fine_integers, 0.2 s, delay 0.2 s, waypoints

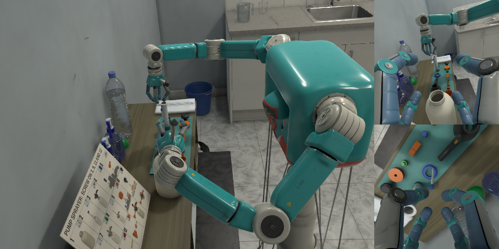R 555 -372 233, 1 1 -100, 99 -16 1, 29, tips 0 -24 123, 19 0 123, 0 19 123, -19 0 123. L 486 107 368, -1 -100 -4, -84 -1 55, 74, tips 0 44 123, 43 0 123, 0 -43 123, -43 0 123. Base. Camera 430 1062 981, 0 -85 -53, -100 5 -8
55467,-37185,23259,-23927,-20326,-287,2910,0,-2395,12258,1852,0,12255,0,1855,12256,-1857,0,12255,48616,10679,36798,14586,-7965,7534,7354,0,4356,12340,4339,0,12320,0,-4339,12320,-4337,0,12321,0,0,0

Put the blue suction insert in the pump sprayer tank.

55520,-37306,23102,-23989,-20368,-277,2265,0,-1963,12204,1495,0,12160,0,1505,12165,-1498,0,12160,50147,8525,35787,13759,-8327,6989,7419,0,4353,12345,4356,0,12335,0,-4355,12336,-4353,0,12337,11,-5,9
